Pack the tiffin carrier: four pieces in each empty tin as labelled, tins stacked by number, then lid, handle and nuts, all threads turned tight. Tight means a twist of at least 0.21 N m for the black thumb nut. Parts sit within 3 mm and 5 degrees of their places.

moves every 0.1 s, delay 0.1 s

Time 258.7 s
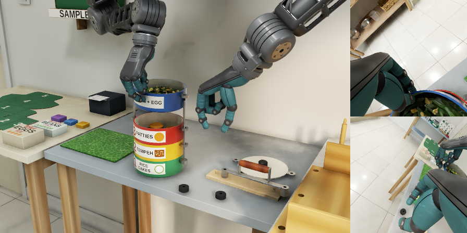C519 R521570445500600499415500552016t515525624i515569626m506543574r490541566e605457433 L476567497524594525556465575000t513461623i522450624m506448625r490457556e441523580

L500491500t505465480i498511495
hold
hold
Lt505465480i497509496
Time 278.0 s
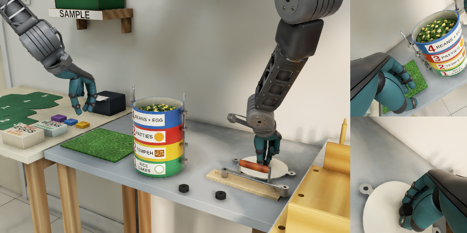C519 R565625511500600499553501585023t515528625i524565626m506566625r490540566e563501441 L436577498500600499447499415016t515469624i524438625m506438625r490460566e369485537

R500491500r500500497
R500481500t501505499r500500497
R500470501t501506499m500498500e518483486
R498461502r500501498e523478485
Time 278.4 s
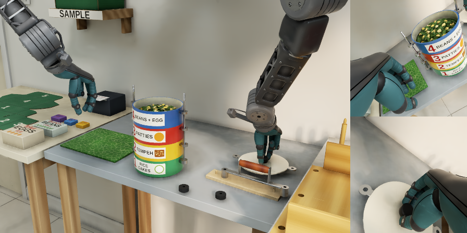C519 R565619511500600499553501585022t515528625i524565626m506566625r490540562e565499438 L436577498500600499447499415016t515469624i524438625m506438625r490460566e369485537

R494454505t501507498e523477485
R488452508m500497499r500501498e519479487
R482453511e514484491
R478456514e509489494
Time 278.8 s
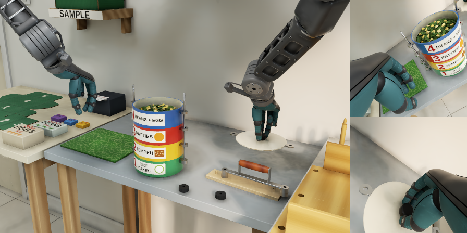C519 R562601513500600499553501585022t515528624i524565626m506566625r490542559e573491432 L436577498500600499447499415016t515469624i524438625m506438625r490460566e369485537

R473459516e503496497
R469462518e497502500
R465466518e491507501
R462469517e486511503
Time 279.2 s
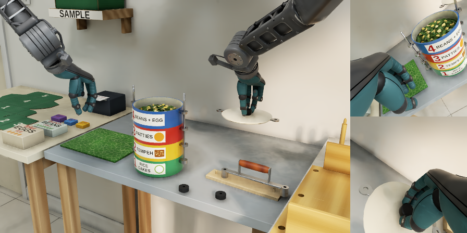C519 R550584520500600499553501585022t515528624i524565626m506566625r490542559e575488430 L436577498500600499447499415016t515469624i524438625m506438625r490460566e369485537

R460471516e481515504
R458473515e477516504
R456476512e473517505
R454477509e470516505
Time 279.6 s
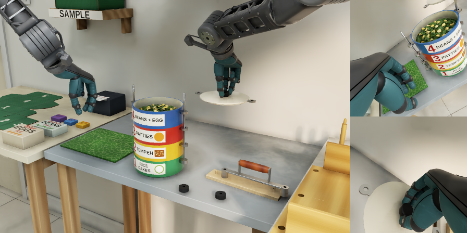C519 R533572526500600499553501585022t515528624i524565626m506566625r490542559e568494432 L436577498500600499447499415016t515469624i524438625m506438625r490460566e369485537

R453479505e468515504
R452481502
R451483497
R452484492500499500500
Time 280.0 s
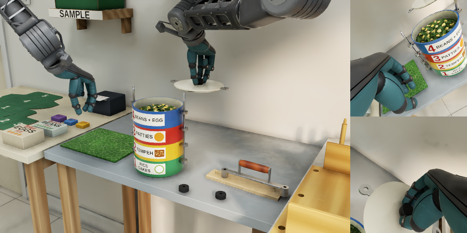C519 R514564528500600499553501585022t515528624i524565626m506566625r490542559e555500433 L436577498500600499447499415016t515469624i524438625m506438625r490460566e369485537

R453486485
R455488480
R460492476e481496492
R467497475
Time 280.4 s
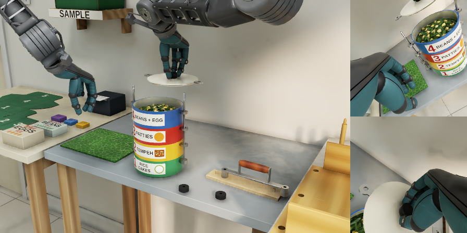C519 R494558522500600499552501585022t515528624i524565626m506566625r490542559e541501431 L436577498500600499447499415016t515469624i524438625m506438625r490460566e369485537

R478502480
R486505484500499501500t502507499i500495499r500501499
R494504492
R498502497
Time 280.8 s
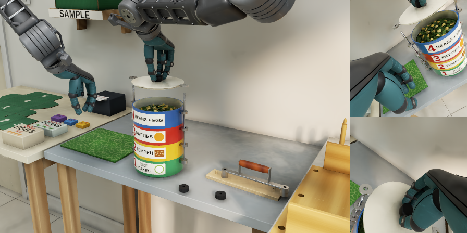C519 R486559514499600499552501586022t515528625i524565626m506566625r490542558e538499429 L436577498500600499447499415016t515469624i524438625m506438625r490460566e369485537

hold
hold
R501503500500500499500
R501505500
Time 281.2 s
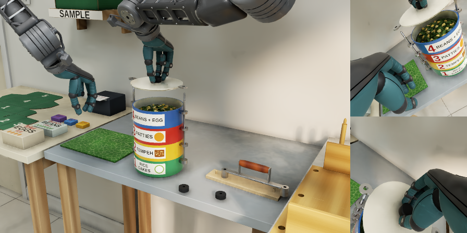C519 R486559514499600499551501586022t516528625i525565626m506565625r490543558e538499428 L436577498500600499447499415016t515469624i524438625m506438625r490460566e369485537

R501506500
R501505500
R501505500
R500505500
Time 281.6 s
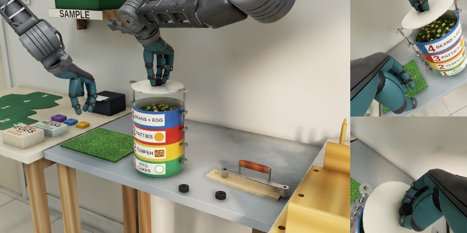C519 R486562514500600499551500586022t516528625i525565626m506565625r490543558e538499429 L436577498500600499447499415016t515469624i524438625m506438625r490460566e369485537

R500505500
R500505500
R500505500
R500505500
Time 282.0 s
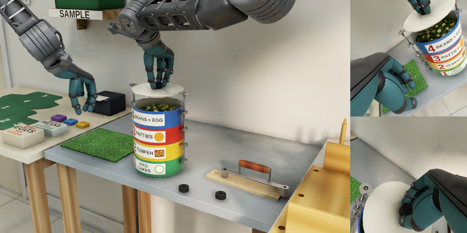C519 R486564514500600499551500586022t516528625i525565626m506565625r490543558e538499429 L436577498500600499447499415016t515469624i524438625m506438625r490460566e369485537

hold
hold
hold
R500506500
R500513500
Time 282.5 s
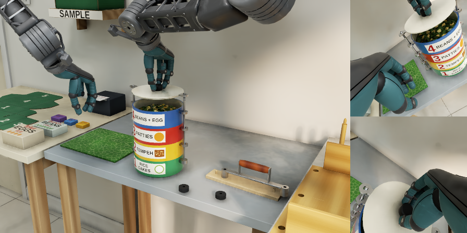C519 R486565514500600499551500586022t516528625i525565626m506565625r490543558e538499430 L436577498500600499447499415016t515469624i524438625m506438625r490460566e369485537

R500518500500500499500
R500518500
R500515500
R500511500
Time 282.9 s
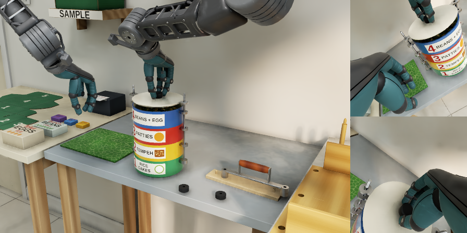C519 R486571514501600499551500586022t516528625i525565626m506565625r490543558e537500431 L436577498500600499447499415016t515469624i524438625m506438625r490460566e369485537

R500506500
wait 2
R500501500t500505499i499496499m500498499
Rt500502500i500499500m500499500
Rt500499500i500501500m500501500
Rt500497500i500503500m500504500
Rt500495500i500505500m500506500
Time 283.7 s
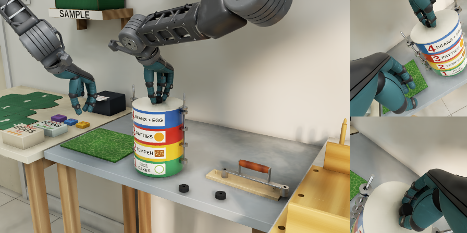C519 R486574514501600499551500586024t515527625i525566626m506566625r490543558e537501432 L436577498500600499447499415016t515469624i524438625m506438625r490460566e369485537

Rt500492499i500509499m500507500r500499504
Rt500492499i499507499m500504500r500499505
Rt500493500r500499505
Ri499500500r500499504
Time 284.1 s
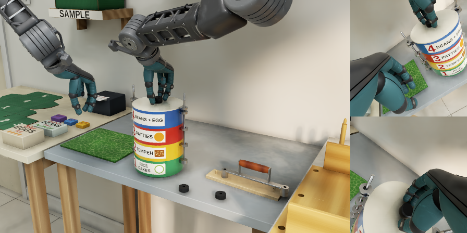C519 R486575514501600499551500586037t515521624i524573625m506573625r490542561e537501432 L436577498500600499447499415016t515469624i524438625m506438625r490460566e369485537

Ri500499500
R500499500t500499500r500499502
R500498500t499500500i500499500
R500496500t500502500
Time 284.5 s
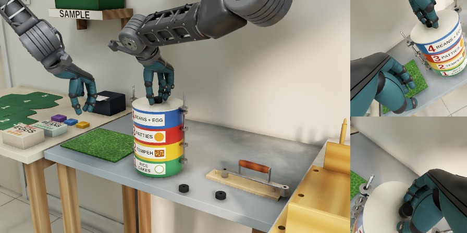C519 R486574514501600499551500586041t515517624i524573625m506573625r490540566e537501432 L436577498500600499447499415016t515469624i524438625m506438625r490460566e369485537

R502488501t500503500e504500499
R506480504t500503500
R521482512
R537490518
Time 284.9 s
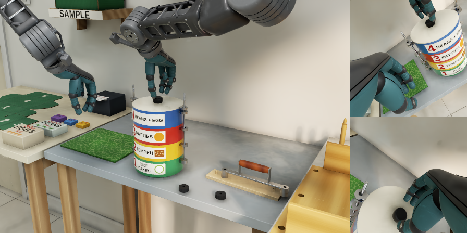C519 R488569515501600499551500586038t515520624i524573625m506573625r490540566e538501431 L436577498500600499447499415016t515469624i524438625m506438625r490460566e369485537

R550500516
R554506507500501499500
R554510495e540487495
R553512487500502499500e541482493
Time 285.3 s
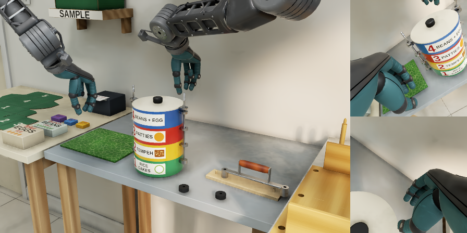C519 R511570519502600499552500585037t515521624i524573625m506573625r490540566e554498430 L436577498500600499447499415016t515469624i524438625m506438625r490460566e369485537

R550515479e539478490 L500500500
R546517473499502499500e534476489
R543518468
R540518466500502499500
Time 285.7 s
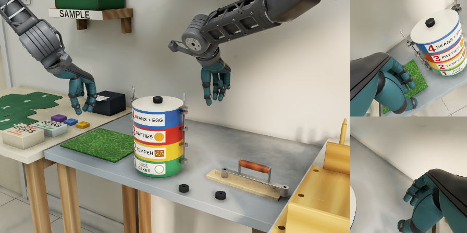C519 R528575510502600498554500584037t515521624i524573625m506573625r490540566e566490427 L436577498500600499447499415016t515469624i524438625m506438625r490460566e369485537

R537520463
R534522462500501499500
R532525461499501499500
R528528461499502499500e510489498
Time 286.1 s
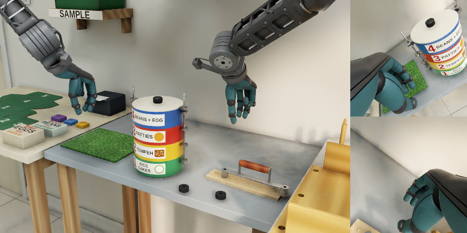C519 R544584495504600498556499583037t515521624i524573625m506573625r490540566e576480423 L436577498500600499447499415016t515469624i524438625m506438625r490460566e369485537

R523531464
R518533471500501499500
R512529481500501499500
R505523490
